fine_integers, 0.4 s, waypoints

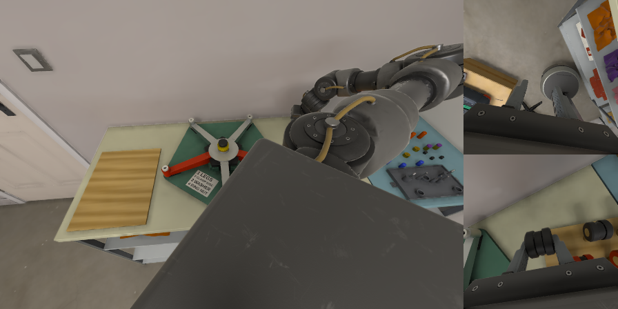R 177 -787 133, 20 -44 -88, -91 -41 0, 45. L 398 310 203, 0 0 -100, -12 -99 0, 51. Base. Head -57 52. Camera 89 -63 709, 34 -52 -79, -84 -54 0
17689,-78679,13299,23563,-15252,6027,4542,39820,31007,20339,-31316,1822,-10,5079,0,0,0,-9978,9066

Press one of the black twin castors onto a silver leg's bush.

31924,-72662,14831,24781,-13688,6308,3343,39920,31000,20299,-31322,1823,8,5078,3,0,-4,-9973,9066
